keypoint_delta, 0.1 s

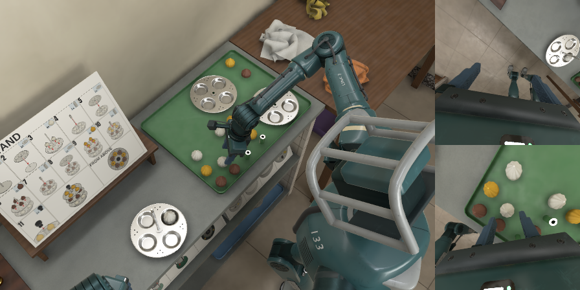R 24 1225 705, -26 97 -2, -11 -1 99, 49. L -225 988 164, 0 100 0, 28 0 96, 110. Base. Camera 1292, -1 86 52, 100 1 0

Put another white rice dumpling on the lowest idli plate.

R498505499499501501499501501 L500500500 B500500500
